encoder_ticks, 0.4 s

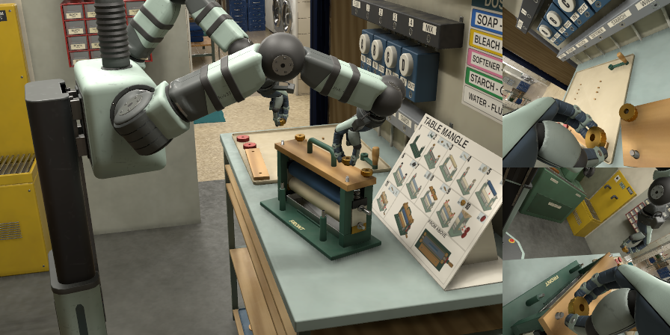R joints 123 20 -2 64 -67 -66 -63, 520 -219 1103, -1 2 -100, -29 96 2, 20, tips 13 22 105, 20 53 105, 6 55 105, -8 34 51. L joints 148 -12 36 109 54 -20 55, 488 108 1107, 3 3 -100, -69 -73 -4, 20, tips 13 -22 104, 20 -55 105, 5 -54 105, -8 -35 51. Torso joints 817. Base. Camera -105 -1349 1605, 30 88 -38, 94 -34 -3
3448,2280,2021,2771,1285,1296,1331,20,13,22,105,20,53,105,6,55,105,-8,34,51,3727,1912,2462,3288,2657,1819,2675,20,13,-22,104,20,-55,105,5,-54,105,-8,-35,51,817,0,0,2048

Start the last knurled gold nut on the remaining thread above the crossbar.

3435,2288,2037,2755,1287,1286,1329,5,13,30,103,19,50,104,5,51,103,-8,35,49,3697,1892,2514,3248,2714,1801,2681,3,14,-33,102,20,-48,104,5,-50,104,-8,-35,48,817,0,0,2048
